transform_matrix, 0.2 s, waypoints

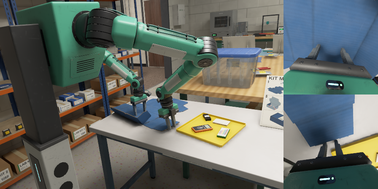R 476 -237 18, 6 -13 -99, 97 -24 9, 25. L 549 68 15, 0 1 -100, -99 16 0, 70. Base. Camera -438 -880 590, 70 65 -31, 66 -75 -9
right matrix: 0.253 0.965 0.063 0.476 0.961 -0.243 -0.134 -0.237 -0.114 0.094 -0.989 0.018; gripper: 0.025
left matrix: -0.157 -0.988 0.002 0.549 -0.988 0.157 0.008 0.068 -0.009 -0.001 -1.000 0.015; gripper: 0.070
base: 0.000 0.000 0.000

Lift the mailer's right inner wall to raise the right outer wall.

right matrix: 0.207 0.978 0.019 0.478 0.978 -0.206 -0.041 -0.231 -0.036 0.027 -0.999 0.020; gripper: 0.026
left matrix: -0.155 -0.988 0.007 0.548 -0.988 0.155 0.001 0.067 -0.002 -0.007 -1.000 0.006
